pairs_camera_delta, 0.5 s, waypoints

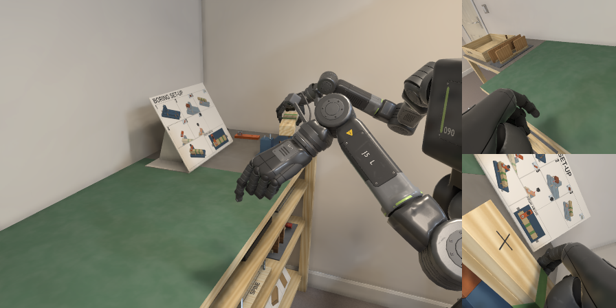R 237 -135 1499, -8 73 67, -96 -24 14, 50, tips 16 13 125, 24 78 126, 7 79 126, -10 43 56, -22 42 51. L 52 81 765, -27 77 58, 83 -11 54, 44, tips 14 -6 125, 15 -87 125, 6 -44 74, -10 -40 66, -21 -39 59. Base. Camera 498, 0 -95 -32

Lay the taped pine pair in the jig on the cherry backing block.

R: position x=+12 y=+36 z=+37 rotation rx=+0.1 ry=+10.2 rz=+3.5 grip=-15 thumb thumb_x=+1 thumb_y=+28 thumb_z=-6 index index_x=-1 index_y=-13 index_z=-2 middle middle_x=-1 middle_y=-14 middle_z=-3 ring ring_x=-1 ring_y=+0 ring_z=+0 little little_x=+1 little_y=-1 little_z=+1 | L: position x=+0 y=+0 z=+0 rotation rx=-0.1 ry=+0.0 rz=-0.1 grip=-1 thumb thumb_x=+0 thumb_y=+0 thumb_z=+0 index index_x=+0 index_y=-1 index_z=+0 middle middle_x=+0 middle_y=+0 middle_z=+0 ring ring_x=+0 ring_y=+0 ring_z=+0 little little_x=+0 little_y=+0 little_z=+0 | base forward=+0 left=+0 turn_left=+0.0
